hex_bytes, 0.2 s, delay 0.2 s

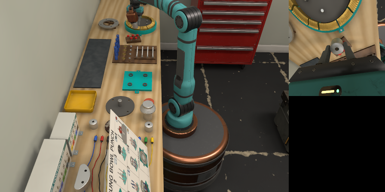R -57 952 1828, 0 100 0, 96 0 -29, 41. Camera 1061, 1 67 74, 100 -1 0

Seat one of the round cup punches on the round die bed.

9567BB88B800800800FE0
